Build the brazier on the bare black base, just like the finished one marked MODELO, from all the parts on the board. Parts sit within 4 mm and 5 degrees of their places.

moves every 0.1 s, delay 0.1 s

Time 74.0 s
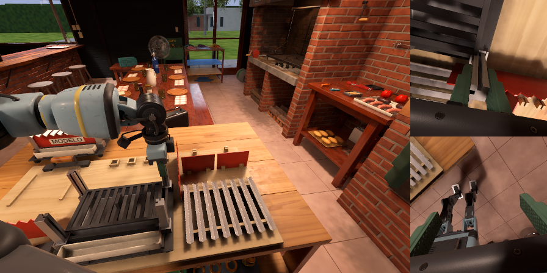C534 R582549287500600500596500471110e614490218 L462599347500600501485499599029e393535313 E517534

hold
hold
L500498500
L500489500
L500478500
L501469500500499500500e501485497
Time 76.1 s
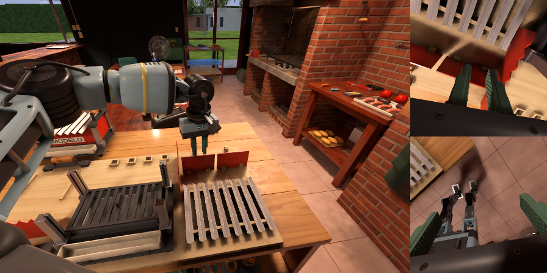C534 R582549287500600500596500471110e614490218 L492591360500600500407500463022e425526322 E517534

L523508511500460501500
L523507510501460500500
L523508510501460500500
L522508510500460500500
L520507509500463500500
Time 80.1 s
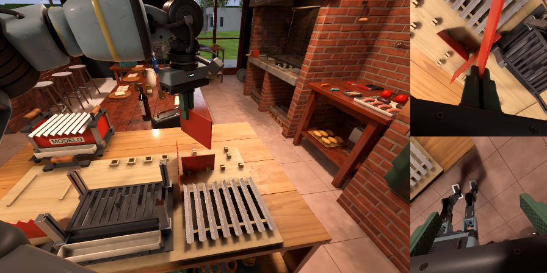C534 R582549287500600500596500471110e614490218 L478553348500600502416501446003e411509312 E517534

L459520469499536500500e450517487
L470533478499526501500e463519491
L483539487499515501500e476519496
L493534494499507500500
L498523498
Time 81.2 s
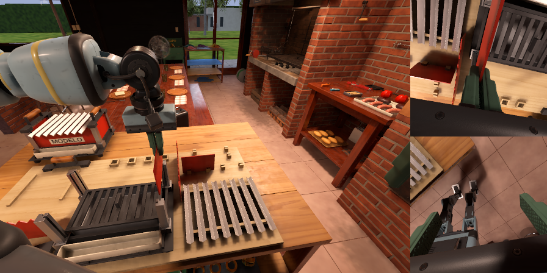C534 R582549287500600500596500471110e614490218 L464572337500600502401500485003e393520309 E517534

L499510499
L500511499
L500507499
L500502500
hold
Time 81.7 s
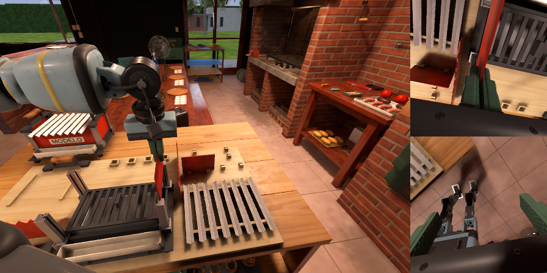C534 R582549287500600500596500471110e614490218 L464577337500600502401500485003e392522309 E517534

hold
L500506500
L500514500
L500525500
L500532500
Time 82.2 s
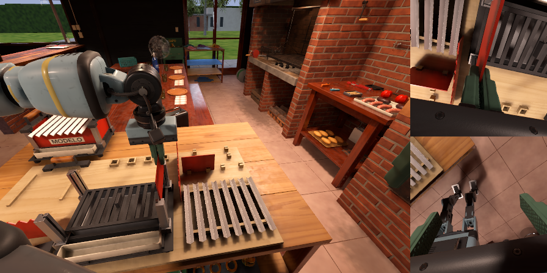C534 R582549287500600500596500471110e614490218 L464583337500600502401500485003e392525310 E517534

L500536500e500512504
L500534500e501510504
L500526499
L500517499
L500508500
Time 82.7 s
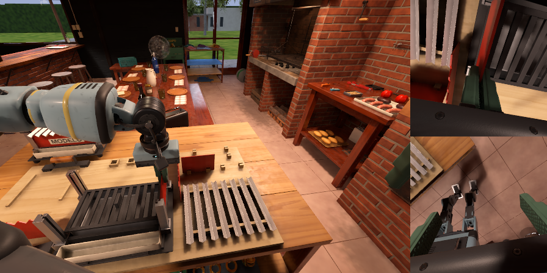C534 R582549287500600500596500471110e614490217 L464599336499600502401500485003e392530312 E517534

hold
hold
L500500500500500500512
hold
hold
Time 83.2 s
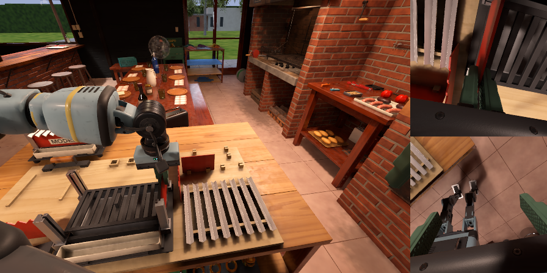C534 R582549287500600500596500471110e614490218 L464600337499600501401500485015e392531312 E517534

hold
L500499500
L500492500
L500484500
L500476500
L500472500
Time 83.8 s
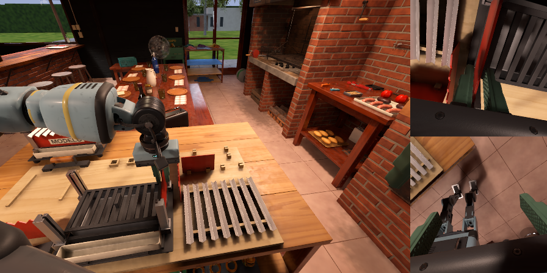C534 R582549287500600500596500471110e614490218 L464596337499600502401500485015e392529311 E517534

L500476500
L500484500
L500492500
hold
hold
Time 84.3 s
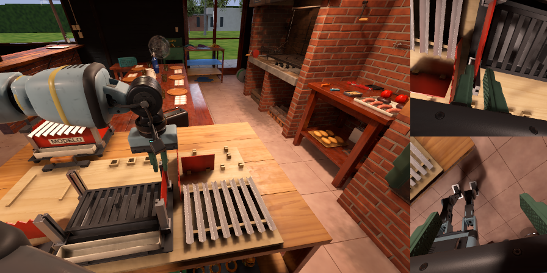C534 R582549287500600500596500471110e614490218 L464586337500600501401500485015e392526310 E517534

hold
B497499505
B489495519
B480490536
B475486545
B476487542
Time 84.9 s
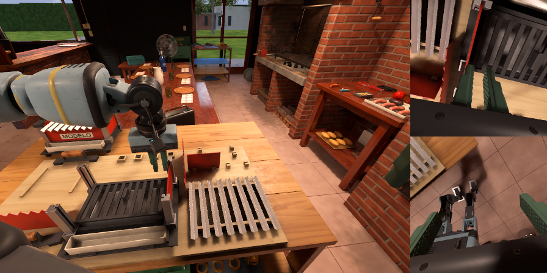C534 R582549287500600499596500471110e615490217 L464586336500600501401500485015e391526306 E517534

B483492528
hold
hold
hold
hold
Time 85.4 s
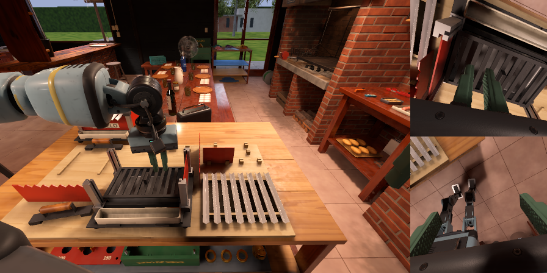C534 R582549287500600500596500471110e614490217 L464586336500600501401500485015e392526310 E517534

L501498497
hold
hold
hold
hold
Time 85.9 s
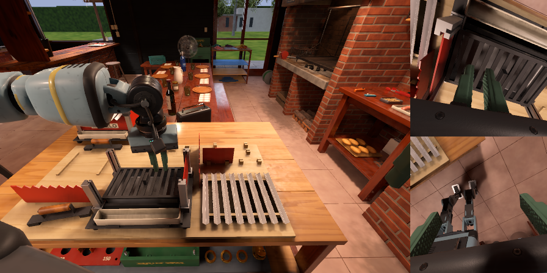C534 R582549287500600500596500471110e614490218 L464586337500600501401500485015e392526310 E517534

hold
L506499506500493500507
L513499515500485500500
L521499525500476500500
L528498532500468500500
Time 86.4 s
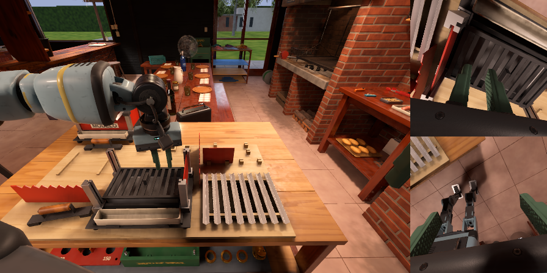C534 R582549287500600500596500471110e614490218 L467585340499600501403500474022e395525312 E517534

L532497536500463500500
L532497537500461500500
L533497538500461500500e546496512
L533498539501461500500e549498510
L533502539501461500500e552504508
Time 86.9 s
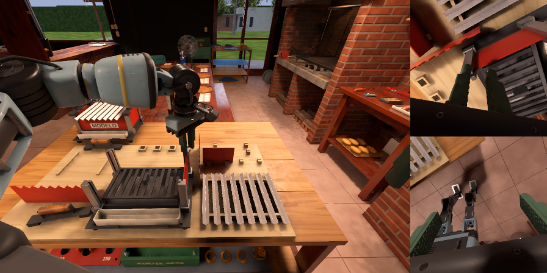C534 R582549286500600500596500471110e614490218 L485584361499600500448499415022e423523321 E517534

L532508537501463500500
L525521530501470500500
L517532521501479500500
L508530512501489500500
L503522505501496500500
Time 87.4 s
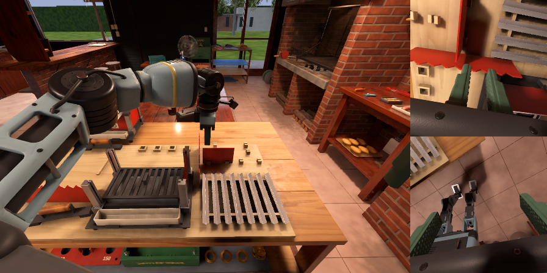C534 R582549287500600500596500471110e614490218 L498592376499600500498500400022e442530324 E517534

L500511501
hold
hold
hold
L502507509
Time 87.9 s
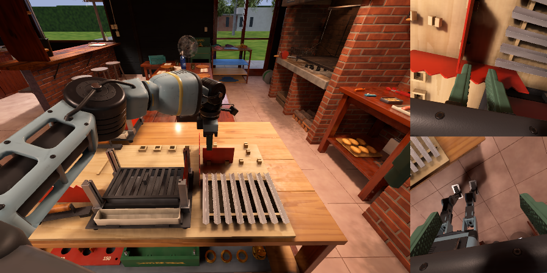C534 R582549287500600500596500471110e614490218 L499598378499600501502501400022e444534324 E517534

L505515517
L507523518500501500500
L506525516
R500500500 L503525509500501500500
L501522503500500500478
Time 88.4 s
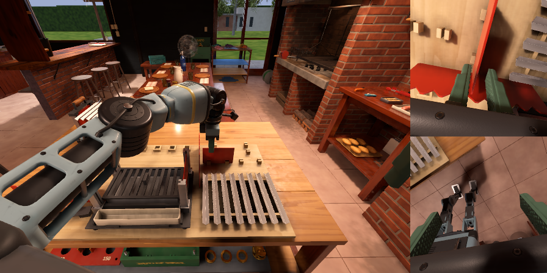C534 R582549287500600500596500471110e614490218 L501608385499600500501500400022e455543323 E517534

L500513501
hold
hold
L500498500
L500489500
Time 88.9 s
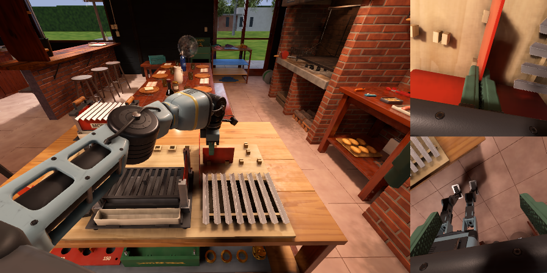C534 R582549287500600500596500471110e614490218 L501613385499600500501500400003e458547323 E517534

L500477500
L500462500500501499500
L499452499
L496446498500502500500
L493446497500504500500
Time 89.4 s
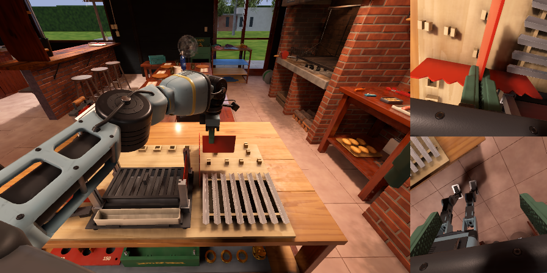C534 R582549287500600500596500471110e614490218 L501595385499600500500500400003e456539322 E517534

L489446496500506500500
L485446494500508500500
L479447492500510500500
L474449489500513500500
L467454487500517500500
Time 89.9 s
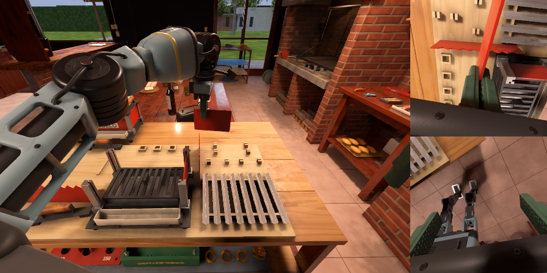C534 R582549287500600500596500471110e614490218 L492565382499600501484500401003e448523321 E517534

L461458485500520500500
L456464483499522499500
L452469482499524499500e450483488
L448476481500527500500
L446481479500528500500
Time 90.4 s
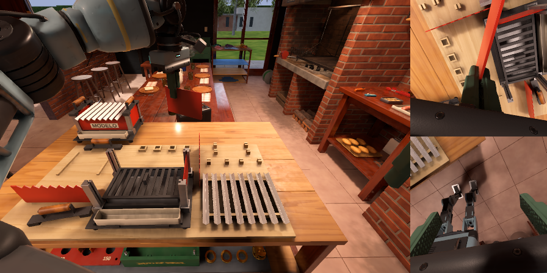C534 R582549287500600500596500471110e614490218 L469545373499600501446501416003e424511316 E517534

L444487478499529500500
L443491479499529500500
L443497479500529500500e450507478
L443503479500529500500e450508472
L446513479499528500500e453516473
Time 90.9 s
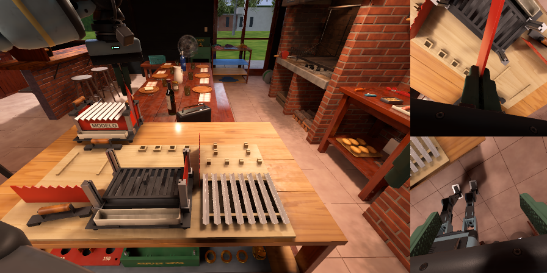C534 R582549287500600500596500471110e614490218 L435541360500600502408500462003e390512303 E517534

L450523481499526500500e458525477
L459537485499521500500e463529479
L470544489500516500500
L482547493500510500500
L490543496499506500500
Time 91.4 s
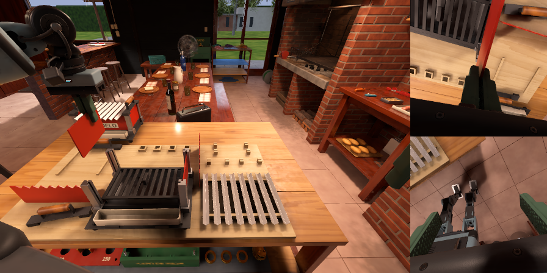C534 R582549286500600500596500471110e614490217 L415561352500600502400500497003e371527292 E517534

L496534498
L499523499
L500511500
L500503500500500500500
hold
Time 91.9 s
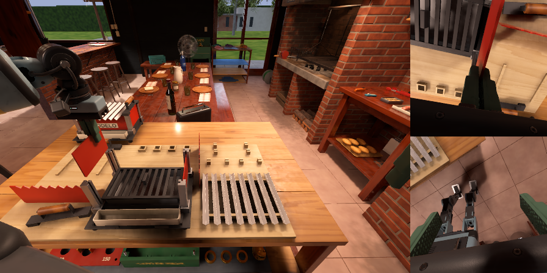C534 R582549286500600500596500471110e614490217 L414572351500600501400500499003e369532290 E517534

hold
L500502499
L500506499500499500500
L499509499
L499510499
L500507499
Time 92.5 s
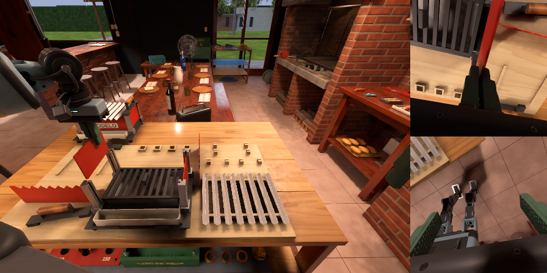C534 R582549286500600500596500471110e614490217 L414575351500600501400500499003e368534290 E517534

L501502500
hold
hold
L500505500
L500514500
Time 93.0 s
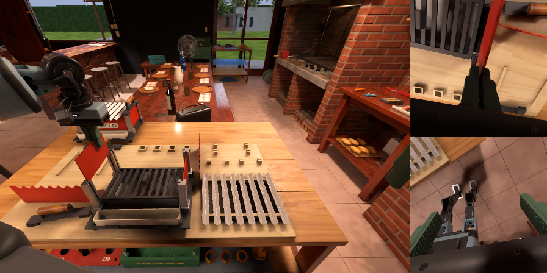C534 R582549286500600500596500471110e614490217 L414577351500600501400500499003e368534290 E517534

L500525500
L500532500
L500535500e499506500
L501533500e500505501
L501526500e500506501
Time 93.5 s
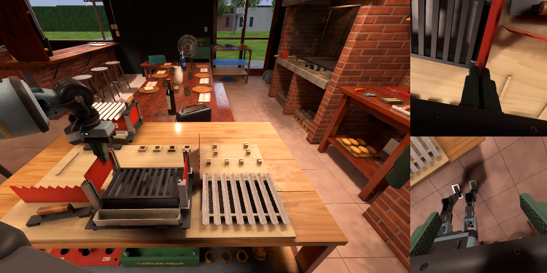C534 R582549286500600500596500471110e614490217 L414594351499600501400500499003e367538290 E517534

L500518499e499504499
L500508500
hold
L501500500
hold
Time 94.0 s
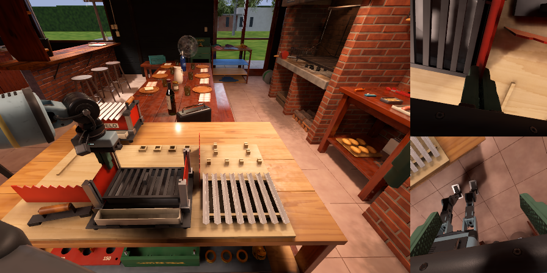C534 R582549287500600500596500471110e614490218 L414600352499600501400499499003e367539290 E517534

hold
hold
L500499500500500499512
hold
hold
hold
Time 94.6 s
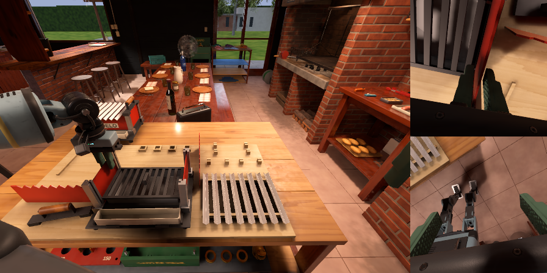C534 R582549287500600500596500471110e614490218 L414600352500600502400500499015e367539290 E517534

L500495500
L500485499
L503474501
L508467502
L520472508500500501507
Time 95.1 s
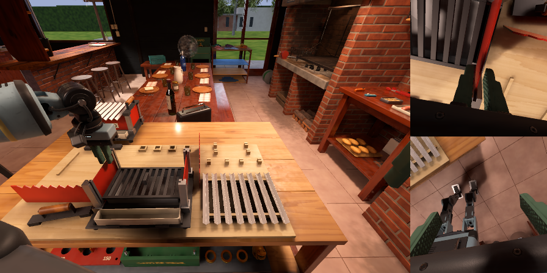C534 R582549287500600500596500471110e614490218 L415592352500600502400500499015e367538290 E517534

L535488515
L546500520499499500500e532484532
L550506520e537486533
L550507520e539489531
L549506520
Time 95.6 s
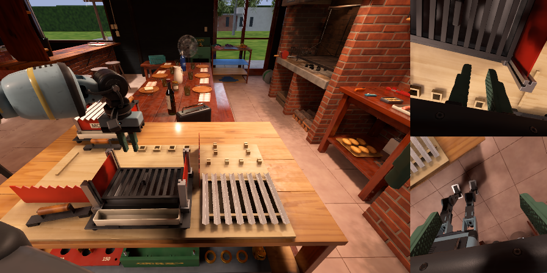C534 R582549287500600500596500471110e614490218 L436588361500600500400500498022e381530303 E517534

L548508520
L549507521
L550507521500499500500
L549507520
L547507519
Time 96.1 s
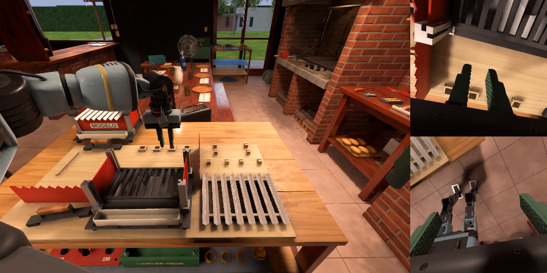C534 R582549286500600500596500471110e614490217 L464591372500600500400500497022e405529318 E517534

L543507518
L533510514
L519514509
L508512505
hold
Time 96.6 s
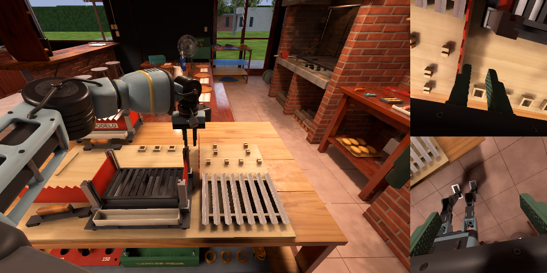C534 R582549286500600500596500471110e614490217 L481597379499600500400499497022e427533324 E517534

hold
L500500500
hold
L505504501
L513511504
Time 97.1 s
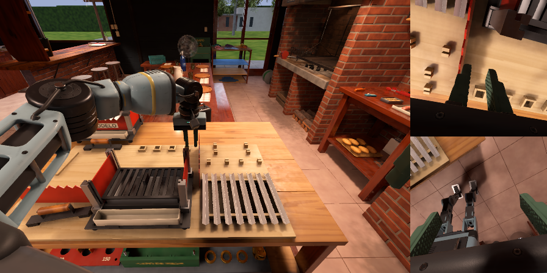C534 R582549286500600500596500471110e614490217 L482598380500600501400500497022e428534324 E517534

L517519506
L516526506
L511528504
L504526501
L500518500
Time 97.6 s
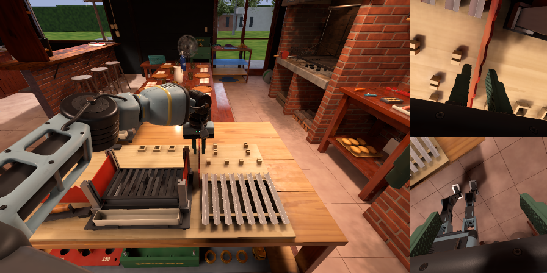C534 R582549286500600500596500471110e614490217 L489611382499600500400499497022e438543325 E517534

L499508500
hold
L500500500
hold
L500500500500500500478
hold
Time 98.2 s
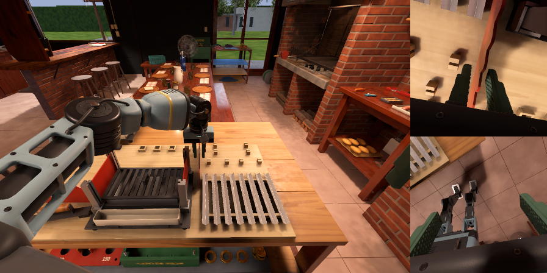C534 R582549286500600500596500471110e614490217 L489614382500600501400500497021e438544325 E517534

hold
hold
L500494500
L500485500
L500471500
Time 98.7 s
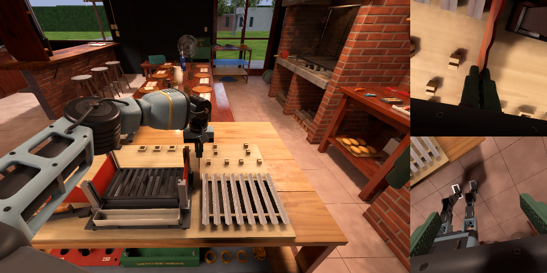C534 R582549286500600500596500471110e614490217 L489612382499600500400499497003e438543325 E517534

L501460500e500477497
L501453499e502474496
L500450499
L498449499500503500500
L495449498500506500500
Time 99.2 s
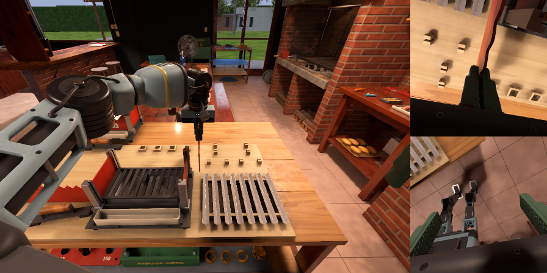C534 R582549287500600500596500471110e614490218 L489587382500600500400500499003e438530324 E517534

L490448495500511500500
L483450491500517500500
L476457488500525500500
L470467485500532500500
L466478484500536500500
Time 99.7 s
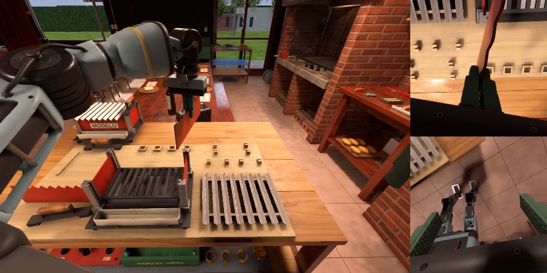C534 R582549287500600500596500471110e614490218 L480564378500600501405500531003e431520321 E517534

L465488484500537500500
L465496483500537500500e459499490
L465501483500537500500e460502489
L465505483499537500500e462507489
L465509483499537501500e463510488
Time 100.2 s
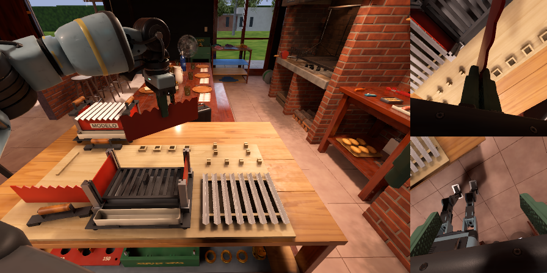C534 R582549287500600500596500471110e614490218 L461561368500600501449499586003e408519316 E517534

L468513485500534500500e466512488
L474519487500529500500e471514489
L482521491500520500500e480512492
L492521496499509500500
L499513499
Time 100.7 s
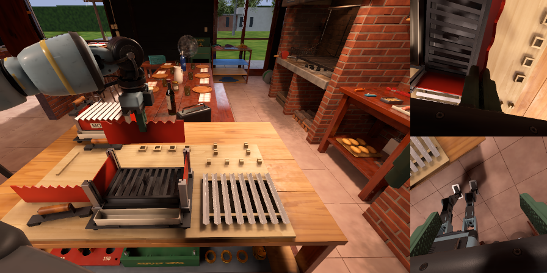C534 R582549287500600500596500471110e614490218 L447572362500600500499500600003e391526310 E517534

L501505500
hold
hold
L499502499
L498506500
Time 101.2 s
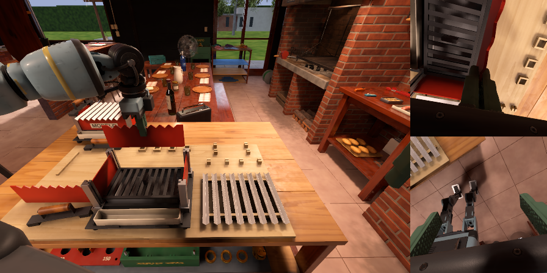C534 R582549287500600500596500471110e614490218 L447573362500600500499500600003e391527310 E517534

L498509500
L499509500
L500506500
hold
hold
